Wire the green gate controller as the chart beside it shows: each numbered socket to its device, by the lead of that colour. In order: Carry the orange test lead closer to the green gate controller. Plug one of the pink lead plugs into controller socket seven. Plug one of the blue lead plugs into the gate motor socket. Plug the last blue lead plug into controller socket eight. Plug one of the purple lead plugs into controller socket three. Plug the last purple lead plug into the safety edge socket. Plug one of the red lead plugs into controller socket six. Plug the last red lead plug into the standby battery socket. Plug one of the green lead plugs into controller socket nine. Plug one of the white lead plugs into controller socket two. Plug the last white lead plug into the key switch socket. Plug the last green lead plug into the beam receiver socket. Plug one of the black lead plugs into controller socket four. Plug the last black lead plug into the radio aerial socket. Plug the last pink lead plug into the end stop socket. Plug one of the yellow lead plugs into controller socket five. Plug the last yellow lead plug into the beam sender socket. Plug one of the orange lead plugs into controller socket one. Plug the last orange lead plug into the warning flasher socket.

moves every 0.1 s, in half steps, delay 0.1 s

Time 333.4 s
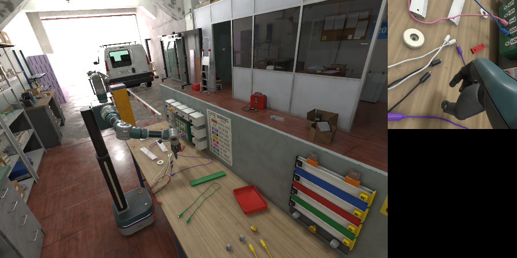C526 R447701553506598481482519596017t515524625i515569626m507544574r491540565l479539560e376624522

R504518591515542530500
R510516588514540534500
R511518581513536536500
R515518574513534538500
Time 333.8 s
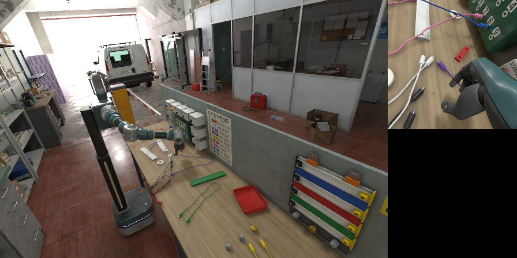C526 R447705572479597494508508599017t515524625i515569626m507544574r491540565l479539560e383631528

R516518568513532538500
R515518558513528538500
R513516549512522534500
R508512535509516527500
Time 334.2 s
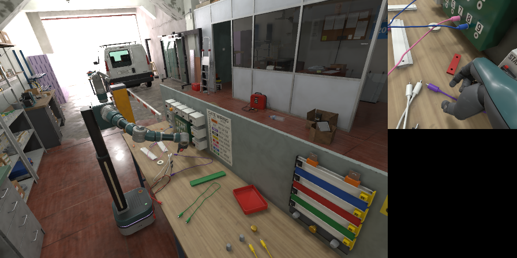C526 R450709586453587510528504596017t515524625i515569626m507544574r491540565l479539560e392641541

R504508524505512517500
R500502512503506508500
hold
hold
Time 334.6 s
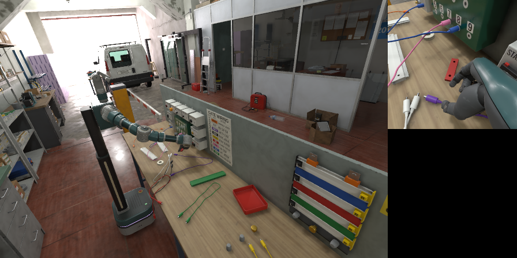C526 R451710591444581518534503594017t515524625i515569626m507544574r491540565l479539560e396645550

hold
hold
hold
R494498499
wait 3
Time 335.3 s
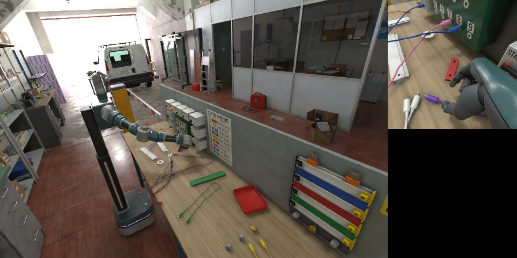C526 R451710591444581517534503594017t515524625i515569626m507544574r491540565l479539560e396645550

R473518507500502500500t500502500i500499500
R453538510498504500500t501507499i501494499m500500499
R449554509t500502500i500498500m499500500
R463554509500502500500
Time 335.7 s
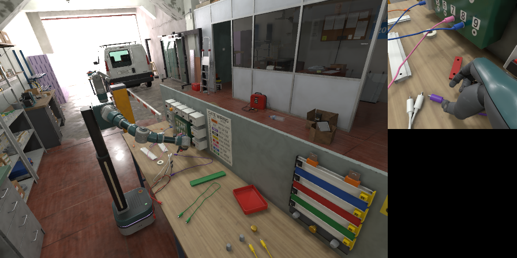C526 R447714592444581518535504594014t515526625i515568625m507544574r491540565l479539560e393646546

R477538508
hold
hold
Rm501500500
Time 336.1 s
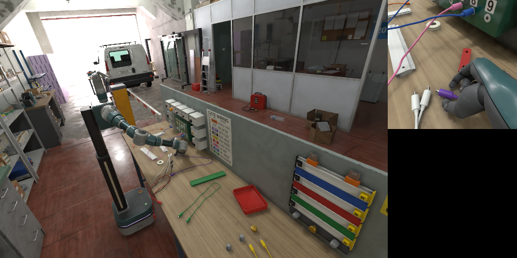C526 R442722593444581518536504593013t515527625i515567626m506544574r491540565l479539560e391649545

hold
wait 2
R498500500
hold
R496502501
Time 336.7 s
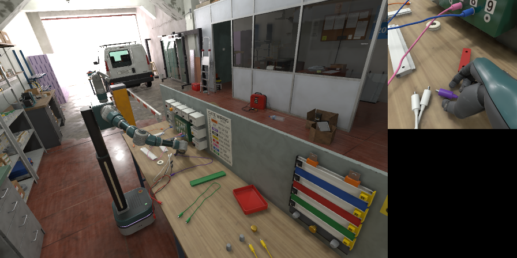C526 R442722593444581518536504593013t515527625i515567626m507544574r491540565l479539560e391649545

hold
R496502501
Ri499500500
hold
Rt500506500i500495500
hold
Rt500506500i500495500
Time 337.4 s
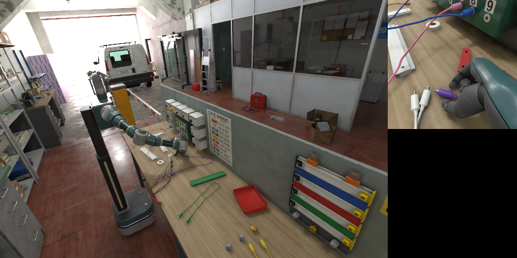C526 R442723593444581518536504593012t515528625i515566626m507544574r491540565l479539560e391649545

Rt500506500i500494500
Rt500505500i500494500
R494500499t500506500i501493500
Rt500504498i501494498
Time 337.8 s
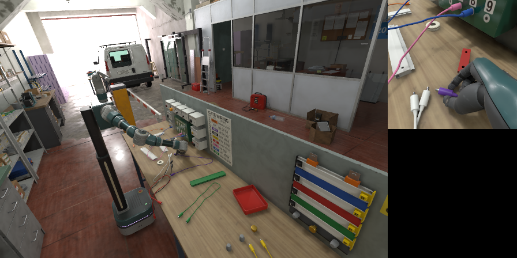C526 R442722593444581519536503593003t515534625i515562626m507544574r491540565l479539560e391649545

Rt501508497i502491497m500500498r499501499l500500498
Rt501512495i502487495m500500497r500500497
R496500499t501511496i501490496m500500497l501500497
Rt500507498i500493498m500500497r500500497
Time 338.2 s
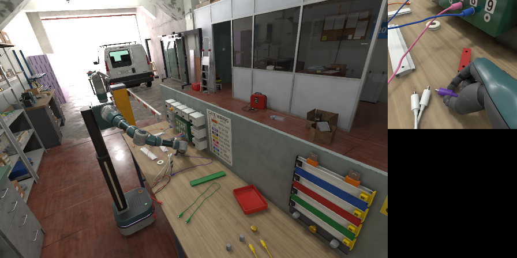C526 R442723593444581518536504593001t515535625i516560626m507544573r490540564l479539558e391649545

Ri501494498m500500497r500500497l501501498
Rt501508498i501493498m500500497r500500497l500500498
R498502500t501509497i501492497m500500497l500500498
Rt501510497i501490497m500500497r500501497l500500498
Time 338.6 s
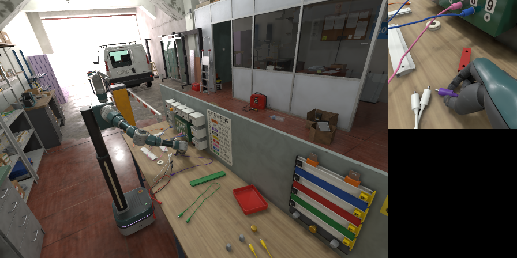C526 R442723593444581518536504593002t515535624i516560626m507544569r490540561l479540555e391649545

Rt501511497i501490497m500500497l500501498
Rt502513496i502489496m500500497l500501498
Rm500500497r499501498
Rm500501498l500501499
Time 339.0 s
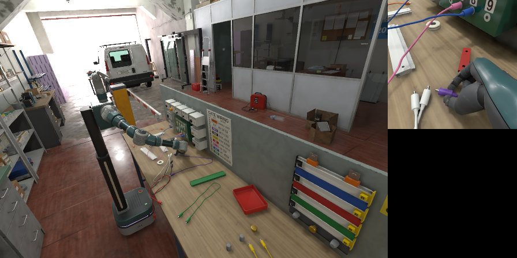C526 R442723593444581518536504593001t515535624i516559626m507544565r491541558l479540553e391649545

R500484500t502518494i502483494r499501499
R504458497t502523491i503478491r500502499l500501499
R505430495504508499500t502520493i503481493
R499410492508522499500t501513496i502487496m500500499
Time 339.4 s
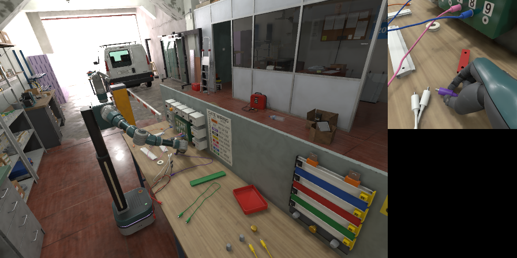C526 R443719592444581518536504593001t515536624i516559625m507545563r490542556l478541552e391648544

R488408490513536496500t502511497i502490497
R478420490515546495500t502512496i502488496
R474436492514550498500t502514495i502486495
R475446494511550496500t502517494i502483494
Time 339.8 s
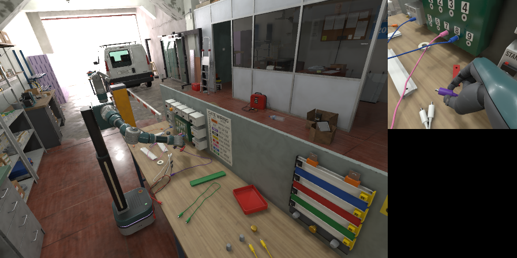C526 R442702591452580536556496583002t515535624i516560626m507545562r490543556l478542551e382635528

R475452498508550497500t502514495i502486495
R476458500506552497500t502511497i502489497
R476462502502552498500
R478466504498552500500
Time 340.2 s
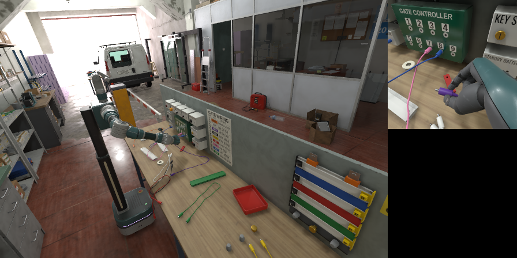C526 R438692591471578555582490557001t515536624i516560626m507545562r490543556l478542551e371616518

R479470508496552503500
R480474512497552505500
R480478514496550509500t501511496
R483482517496550511500t502513495i502486495
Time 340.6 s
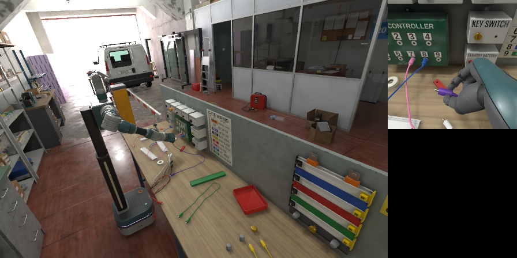C526 R434686592492579561597492523002t515536625i516560626m507545562r490543556l478542551e363603515

R483486519494550511500t502516494i502484494
R484486523494550513500t502518494i503482493e512492508
R484488525497548517500t502520493i503480492
R485492529499546516500t503522491i504478491
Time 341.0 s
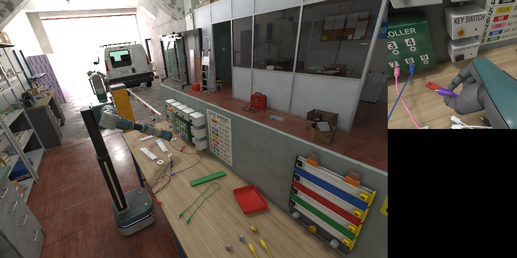C526 R431682596507581558599501487001t515536624i516559626m507545562r490543556l478542551e362600515

R487492531501546518500t503523490i504477490
R488492535501544518500t503520492i503481492
R486494537503542518500t504521492i501478490
R485494541507540517500t506517493i500479491
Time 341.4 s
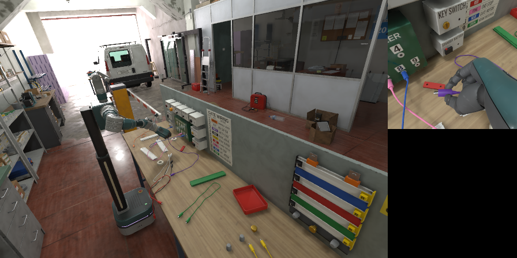C526 R429681602515582555588514455000t513538624i520559626m507545562r490543556l478542551e368609517

R486490545509540515500t505511496i502486495
R484488550510540512500t503509497i501489496
R484486558514542510500t502512496i500486495
R483484566518544507500t502515495i502485494
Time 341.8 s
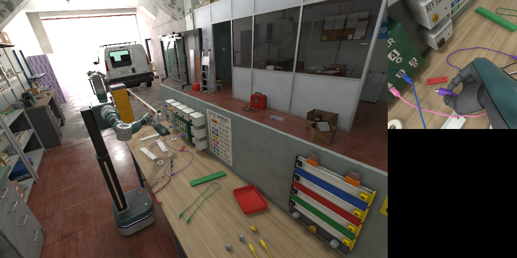C526 R427679611522580555570527434001t516536624i516560626m507545562r490543556l478542551e377628523

R496494570515540505500t502517494i503482493
R518516566511528502500t502519493i503480492
R534532553506516501500t502517494i503483494
R532532533t501510497i502490497
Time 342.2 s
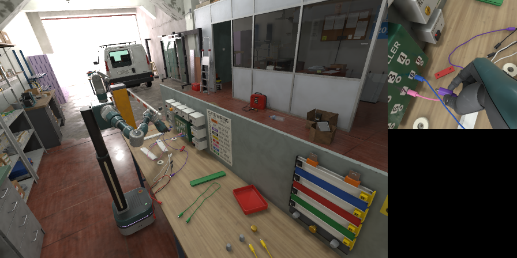C526 R427678625534575557549537421001t516536624i516559625m507545562r490543556l478542551e387649540

R521522517t501512496i502487496
Rt501510497i502489496
hold
R498498500
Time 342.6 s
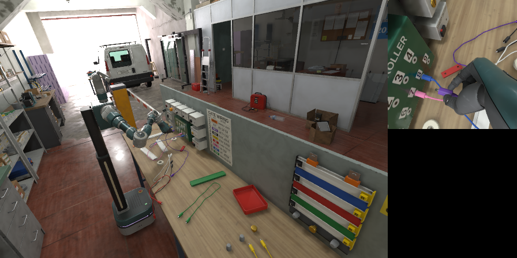C526 R433684630535575556546539420001t516536624i516560626m507545562r490543556l478542551e389654545

hold
R497508496498498498500t501510497i501490497
R496524489495494495500t501509497i501491497e490488479
R496544478490488490500
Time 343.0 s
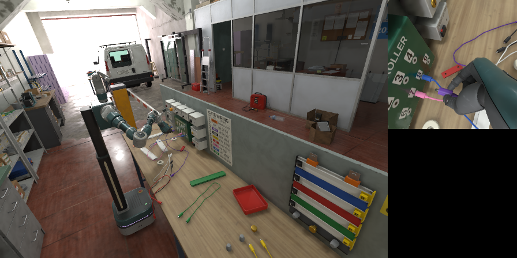C526 R433684630535575556547538420001t516535624i516559625m507545562r490543556l478542551e388653545

R497558470485482486500t500508498
R496568466483480487500i501492498m500500501
R498570466483478485500
R496570468481478485500t501508498r500500501
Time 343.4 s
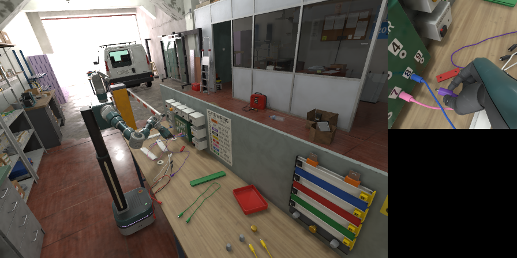C526 R433696624535577553558526423002t516535624i516560626m507545562r490543556l478542551e384652538

R496570466481480485500t501507498
R497570470483480487500t501509498i502490497
R499572474485482486500t500507498i501492497
R503564483488486490500l500500501e492510499
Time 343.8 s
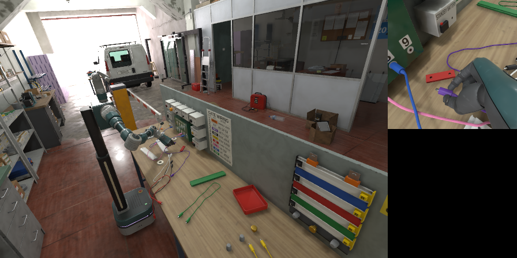C526 R433711617535580549572510431002t516535624i516560626m507545563r490543557l478542551e379652534

R506550499m499500501e500516510
R508530509t500509497i502491497e502516512
Rt500508498i501492498l501500500e501510506
hold
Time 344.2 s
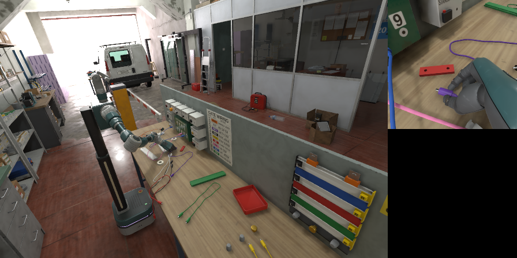C526 R434722615536581547576503435002t516535625i516560625m506545564r490543557l478542552e379655535

hold
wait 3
R498500500
hold
hold
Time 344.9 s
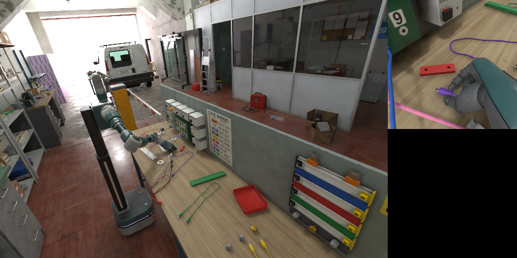C526 R435722615536581547576504435002t516535625i516560626m506545564r490543557l478542552e379655535

Rt500504499i501496499
Rt500501500i500501500
Rt500499500
Rt500498500i500501500
Rt500498500i500502500
Rt500497500i499503500
Rt500491500i499508500m500500502r500499502l500499501
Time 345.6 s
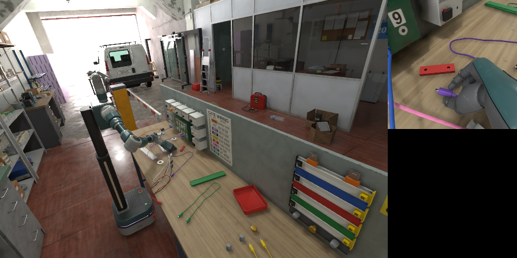C526 R435723615536581547576504435006t516533625i516562626m506545564r490543557l478542552e379655535

Rm500497504r500497504l500498505
Rt499495499i499507499m500498505r500497504l500499504
Ri500505499m500500503r500500502l500499502
Rm500500502r500500502l500500502
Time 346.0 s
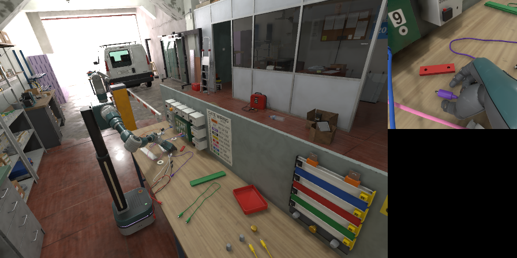C526 R435722615536581547576503435016t515525625i515569625m506543568r490540561l478540556e379655535

Ri500500501m500500502r500500502
R498492500i500498500m500500505
R498480500i500497500r500500502l501500502
R493468495m500500502r500500502
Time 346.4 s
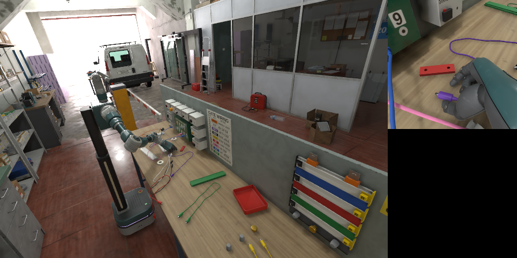C526 R435722615536581547576504435016t515525624i515570625m506543572r490540563l478540557e379655535

R483462485m500501501r500500502
R477460474r500500502l500499501
R474462470500498498500
R477468474
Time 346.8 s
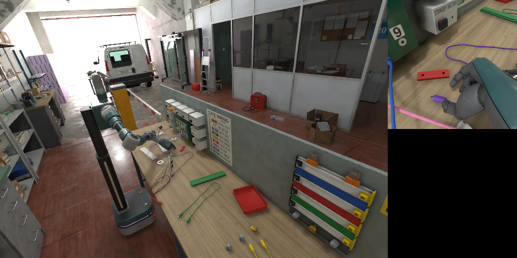C526 R432714611536581547576503435016t515525624i515569625m506544574r490540566l479539559e378650531

R480476481
R486484488
R493492495
hold
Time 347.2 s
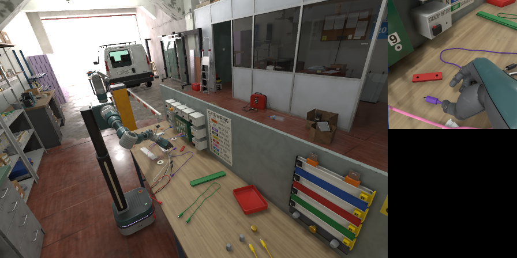C526 R428710607536581547577503436016t515525624i515569625m506544574r490540566l478539560e376643526

hold
R510520521500498500500i500501500
R520542541500496500500t500504499i500496499r500500499
R520558545500496500500t500501500i500499500r499500500
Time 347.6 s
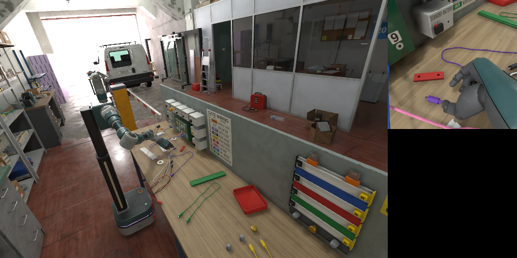C526 R430713610535581547577503437016t515525624i515569625m506544574r490540566l478539560e377644527

R516558534t500502500i500499500e508544533
R507538519500498500500t501507499i501494499m500500498r500500498l501501498
R501512506t501513497i501487497m500500497r500500497
Rt500498501i499502501m500500501r500500501l500500501
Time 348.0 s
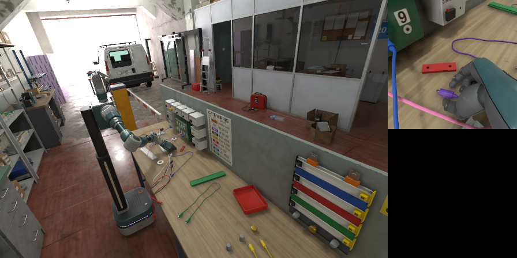C526 R433722616534581548579503438008t515531623i516565624m506544573r490540565l479539558e378654534

Rt500501500i500500501m500500501r500500501l500500501
Rt499492502i499506502m500500502r500500502
Rt500496501m500500501
Ri499502500
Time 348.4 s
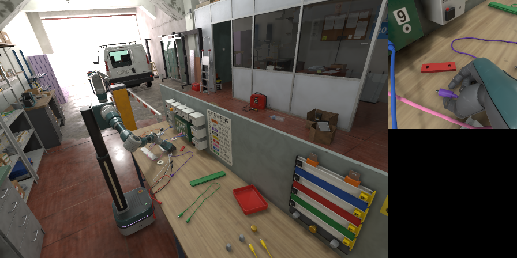C526 R433722616534581548579503438010t515530624i515565625m506544573r490540566l479539559e378654534

R498500502l500500501
R498502500
R498502500
R496502501
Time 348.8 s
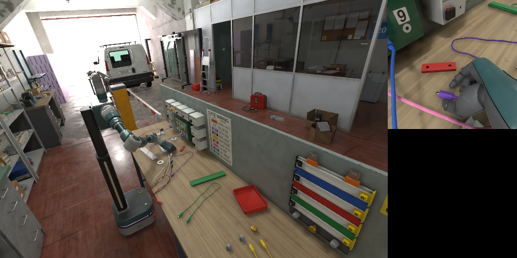C526 R433723616534581548579503438012t515527625i515566625m506544574r490540566l478539560e378655534

R496504501
hold
hold
Rt500506500i500497501
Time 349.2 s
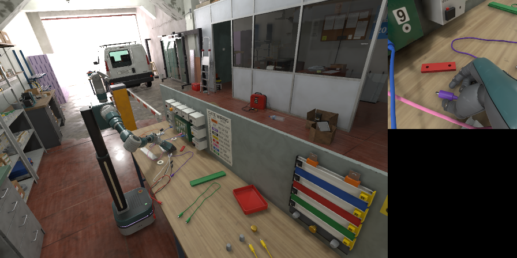C526 R433723616535581548579503438012t515527625i515566625m506544574r490540566l478539560e378655534

hold
Rt500506500i500496500
R496502503t500505500i501493500
Rt500505500i501493500
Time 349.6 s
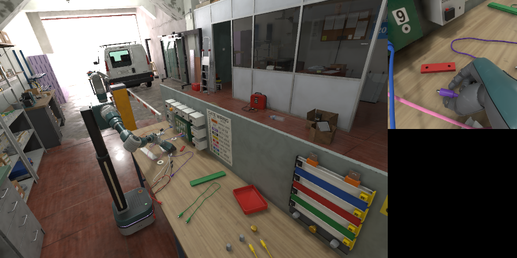C526 R433723616535581548578503438005t515533625i516564626m506544574r490540566l478539560e378655534

Rt499505500i500493500
Rt500504498i500495498l501500499
Rt501508497i501491496m500500498r500500498l501500498
Rt502512495i502487495m500500497r500500497l501500497
